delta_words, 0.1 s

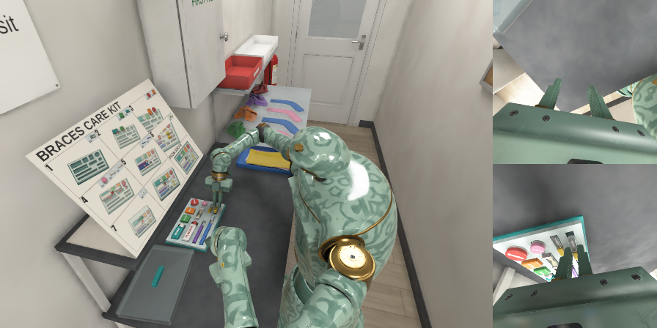R -128 842 818, -10 91 -41, 97 -1 -25, 11. L -40 764 411, 2 100 2, 84 -2 53, 50. Base. Camera 887, 0 60 80, 100 0 0

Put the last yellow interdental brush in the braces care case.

R left 1 down 3 away 2 ccw 1 close 2 L right 0 B500500500
